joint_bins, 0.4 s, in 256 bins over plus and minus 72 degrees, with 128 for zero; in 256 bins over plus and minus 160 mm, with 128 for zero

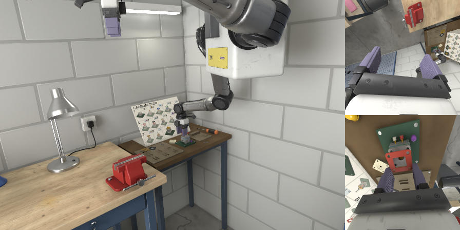R joints -22 18 47 81 29 -79 101, 125 -617 75, 1 0 -100, -50 86 0, 45. L joints 112 13 -86 94 113 -97 84, 448 -30 691, 0 0 -100, 0 -100 0, 94. Torso joints 674. Base. Camera 385 841 618, -13 -95 -27, -99 16 -6

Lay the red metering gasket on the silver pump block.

129 128 128 126 128 128 128 106 128 128 128 128 128 128 128 255 128 128 128 128
